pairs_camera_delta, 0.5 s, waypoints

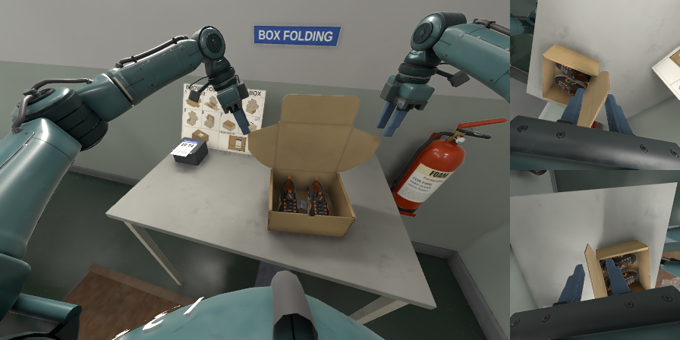R 360 -116 491, -1 75 66, -11 65 -75, 36. L -29 -128 520, 36 71 61, -7 -63 77, 36. Base. Head 9 41. Camera 525, 0 -75 -66

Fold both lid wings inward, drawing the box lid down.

R: position x=+1 y=-1 z=+1 rotation rx=-0.1 ry=-0.7 rz=-0.7 | L: position x=-6 y=-14 z=+8 rotation rx=+1.4 ry=+8.9 rz=+5.9 | base forward=+0 left=+0 turn_left=+0.0
